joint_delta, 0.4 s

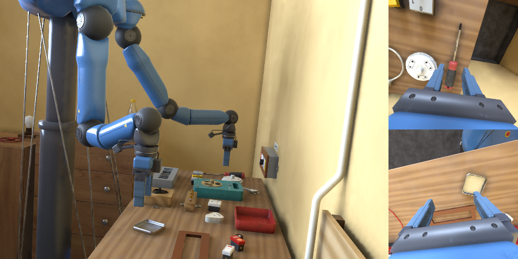R joints 41 -4 117 0 -113 -41, 319 -425 129, 0 0 -100, 0 100 0, 94. L joints 23 28 64 0 -92 -23, 559 416 76, 0 0 -100, 0 100 0, 44. Torso joints 785. Base. Camera 532 -1525 489, -7 99 -14, 99 9 9

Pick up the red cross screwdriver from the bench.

L500509443500548500500 B500500500
